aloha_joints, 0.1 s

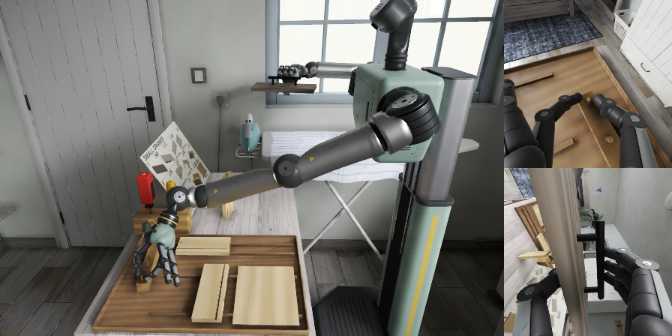R joints 95 115 -93 119 -9 71 84, 375 -348 443, 26 96 -2, 1 2 100, 47, tips 0 -34 145, 23 30 146, 0 30 146, -23 30 147. L joints 59 1 -38 18 37 -61 142, 799 373 55, 34 68 -65, 89 -45 0, 16, tips 0 18 145, 23 -102 129, 0 -16 147, -23 -103 129. Torso joints 742. Base. Camera 453 1106 725, 4 -91 -42, -100 -4 -2
[1.037, 0.015, -0.671, 0.314, 0.649, -1.072, 2.474, 0.13, 0.000, 0.018, 0.145, 0.023, -0.102, 0.129, 0.000, -0.016, 0.147, -0.023, -0.103, 0.129, 1.667, 2.015, -1.623, 2.080, -0.160, 1.234, 1.459, 0.37, 0.000, -0.034, 0.145, 0.023, 0.030, 0.146, 0.000, 0.030, 0.146, -0.023, 0.030, 0.147, 0.742, 0.000, 0.000, 0.000]

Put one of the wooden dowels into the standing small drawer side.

[1.004, 0.034, -0.669, 0.381, 0.672, -1.080, 2.444, 0.13, 0.000, 0.018, 0.145, 0.023, -0.103, 0.129, 0.000, -0.016, 0.146, -0.023, -0.102, 0.129, 1.667, 2.015, -1.624, 2.080, -0.159, 1.234, 1.460, 0.26, 0.000, 0.002, 0.131, 0.023, 0.011, 0.140, 0.000, 0.010, 0.140, -0.023, 0.011, 0.142, 0.742, 0.000, 0.000, 0.000]
